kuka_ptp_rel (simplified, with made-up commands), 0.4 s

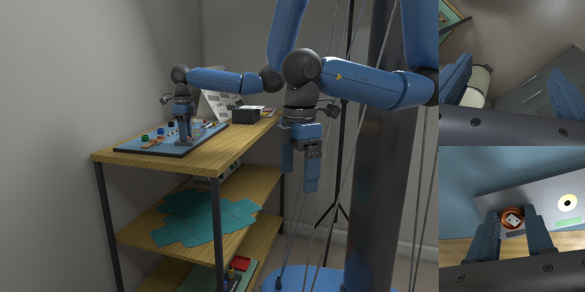R joints 17 6 95 0 -101 -167, 456 -333 906, 0 0 -100, -51 -86 0, 32. L joints 0 -23 129 0 -106 0, 288 216 939, 0 0 -100, 0 100 0, 94. Torso joints 795. Base. Camera 578 749 1200, -21 -93 -30, -97 24 -5

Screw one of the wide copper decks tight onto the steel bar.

R: PTP_REL {A1 -0.01, A2 -0.04, A3 0.09, A4 0.00, A5 -0.03, A6 0.01}
R: GRIP(43.3)
